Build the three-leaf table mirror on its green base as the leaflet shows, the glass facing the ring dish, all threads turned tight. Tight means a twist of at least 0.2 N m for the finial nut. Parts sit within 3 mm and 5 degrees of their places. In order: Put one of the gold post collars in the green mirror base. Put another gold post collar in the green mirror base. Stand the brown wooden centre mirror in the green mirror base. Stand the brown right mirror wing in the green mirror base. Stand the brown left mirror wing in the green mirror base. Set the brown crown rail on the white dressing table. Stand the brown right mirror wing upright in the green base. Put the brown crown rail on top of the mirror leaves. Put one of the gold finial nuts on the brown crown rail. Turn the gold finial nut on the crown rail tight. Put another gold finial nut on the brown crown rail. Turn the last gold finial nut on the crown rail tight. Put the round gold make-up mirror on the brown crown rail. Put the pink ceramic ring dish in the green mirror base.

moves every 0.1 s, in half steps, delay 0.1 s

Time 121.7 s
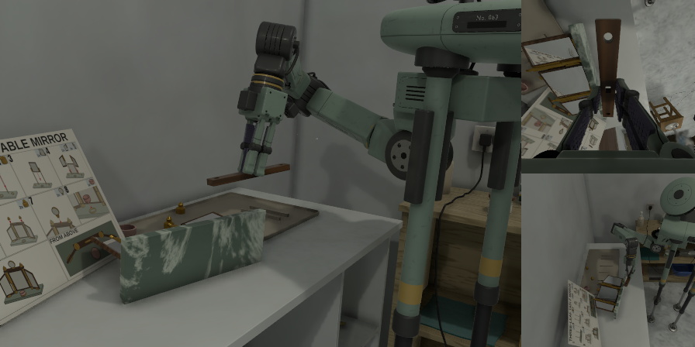C512 R493547497484597480556492418023e526517592

hold
B499501500
B495503501
B487508502
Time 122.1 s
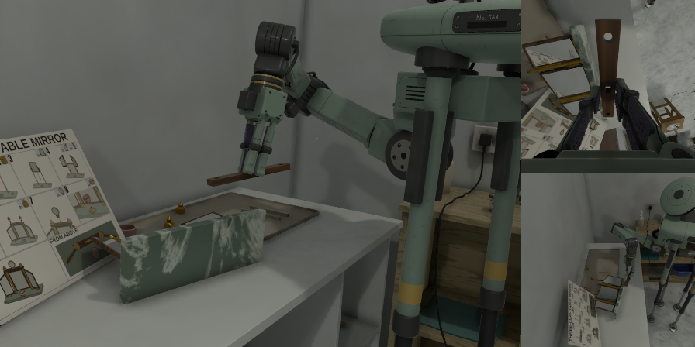C512 R493547496484597480556492418023e525516591

B478515504
B468522506
B460527508
B453531510
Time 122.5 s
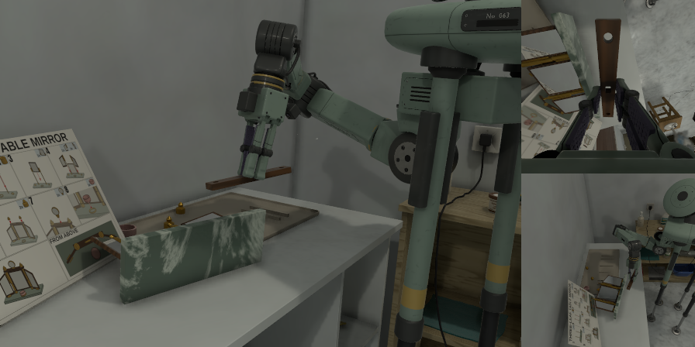C512 R493547483485597479557492418023e524517575

B447534511
B444536511
B443537511
B443538511
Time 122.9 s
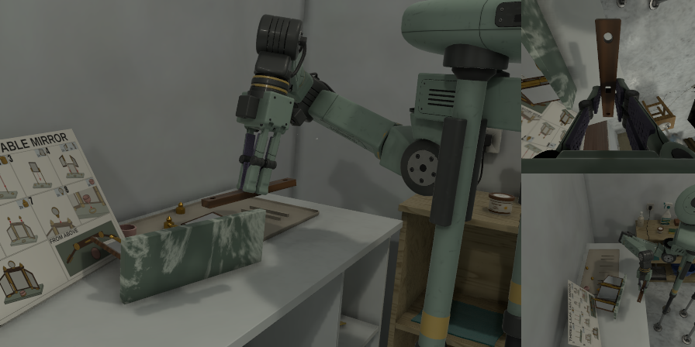C512 R495547452485597479560492420023e522516545

B442538511
B446535510
B451532510
B457528508
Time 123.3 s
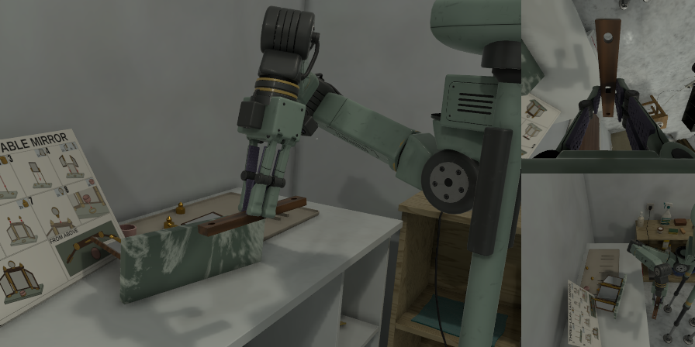C512 R497547420486597479562492422023e522516515

B464524507
B473518505
B482512504
hold
